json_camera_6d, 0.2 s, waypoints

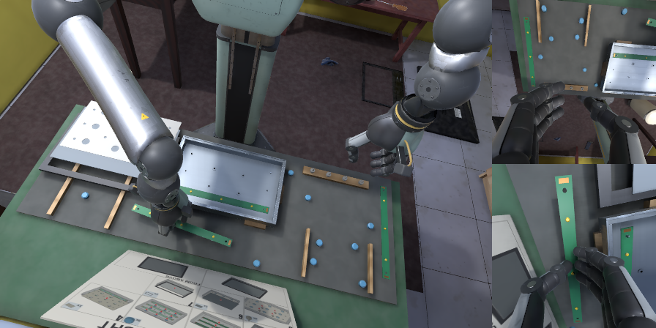R -187 144 717, -11 46 88, 32 -82 47, 2, tips 0 -12 145, 23 8 146, 0 8 146, -23 8 147. L 261 -9 600, -11 46 88, -97 -24 1, 29, tips 0 24 144, 23 -23 147, 0 -23 147, -23 -23 147. Base. Camera 1608, 11 -47 -88
{"right": {"position": [-0.187, 0.144, 0.717], "rotation": [-0.940, -0.336, 0.058, 0.322, -0.821, 0.472], "gripper": 0.002, "thumb": [0.000, -0.012, 0.145], "index": [0.023, 0.008, 0.146], "middle": [0.000, 0.008, 0.146], "ring": [-0.023, 0.008, 0.147]}, "left": {"position": [0.261, -0.009, 0.600], "rotation": [-0.212, 0.854, -0.475, -0.971, -0.238, 0.007], "gripper": 0.029, "thumb": [0.000, 0.024, 0.144], "index": [0.023, -0.023, 0.147], "middle": [0.000, -0.023, 0.147], "ring": [-0.023, -0.023, 0.147]}, "base": [0.000, 0.000, 0.000]}

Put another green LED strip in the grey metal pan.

{"right": {"position": [-0.170, 0.113, 0.694], "rotation": [-0.939, -0.338, 0.058, 0.324, -0.819, 0.474], "gripper": 0.001, "thumb": [0.000, 0.004, 0.137], "index": [0.023, 0.001, 0.143], "middle": [0.000, 0.001, 0.143], "ring": [-0.023, 0.001, 0.143]}, "left": {"position": [0.261, -0.009, 0.600], "rotation": [-0.212, 0.853, -0.477, -0.971, -0.237, 0.008], "gripper": 0.030, "thumb": [0.000, 0.025, 0.144], "index": [0.023, -0.022, 0.146], "middle": [0.000, -0.022, 0.146], "ring": [-0.023, -0.022, 0.146]}, "base": [0.000, 0.000, 0.001]}
